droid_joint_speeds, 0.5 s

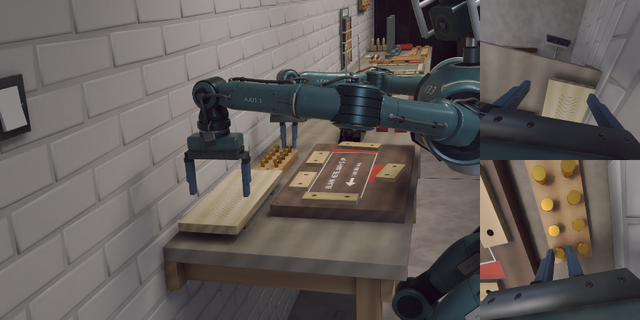R joints 87 43 -79 75 -89 95 -58, 552 -269 52, 0 11 -99, 100 -1 -1, 23. L joints 115 49 -113 64 107 -93 -78, 546 407 126, 0 -1 -100, 100 0 0, 110. Torso joints 254. Base. Camera 114 1540 523, 31 -91 -27, -95 -30 -6

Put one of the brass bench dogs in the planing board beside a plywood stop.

[0.06, -0.01, 0.02, -0.01, 0.02, 0.07, 0.01, 0.92, 0.00, 0.00, 0.00, 0.00, 0.00, 0.00, 0.00, 0.00, 0.000, 0.000, 0.000, 0.000]
